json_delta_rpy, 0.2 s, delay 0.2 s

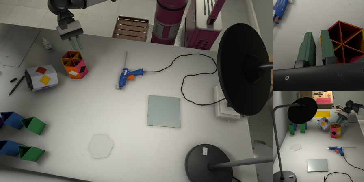R 361 734 911, -43 56 -71, 80 60 -1, 13. Camera 42 1204 1485, 5 -46 -89, -99 -15 3

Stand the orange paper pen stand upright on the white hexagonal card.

{"arm": {"position": {"x": -0.1, "y": 0.0, "z": -14.4}, "rotation": {"roll": 0.2, "pitch": 0.0, "yaw": 0.2}}}
